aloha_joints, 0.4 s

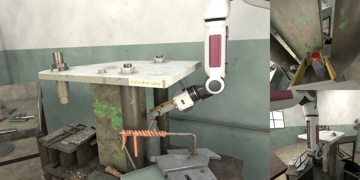R joints 51 62 119 -19 -63 -1, 479 -437 220, 75 -46 -47, -53 -85 0, 42. Camera 738 384 547, -22 -94 -25, -97 24 -7
[0.887, 1.079, 2.079, -0.329, -1.094, -0.011, 0.29]

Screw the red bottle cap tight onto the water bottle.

[0.948, 1.078, 2.046, -0.503, -1.054, 0.011, 0.29]
